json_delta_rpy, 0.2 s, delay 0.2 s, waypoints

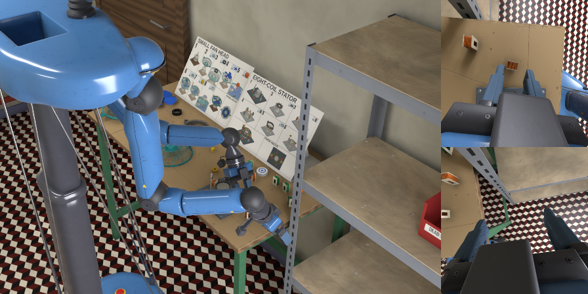R 387 -467 115, 50 0 -87, 0 -100 0, 94. L 440 -244 81, -7 -49 -87, -99 13 1, 34. Base. Camera -591 -1430 1403, 50 65 -57, 79 -61 0

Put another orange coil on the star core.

{"right": {"position": {"x": -0.6, "y": -0.1, "z": -0.3}, "rotation": {"roll": -0.1, "pitch": 0.3, "yaw": -0.2}}, "left": {"position": {"x": 1.5, "y": -15.0, "z": -7.4}, "rotation": {"roll": -0.3, "pitch": -0.4, "yaw": -2.5}}, "base": {"forward": -0.1, "left": 0.5, "turn_left": 0.0}}
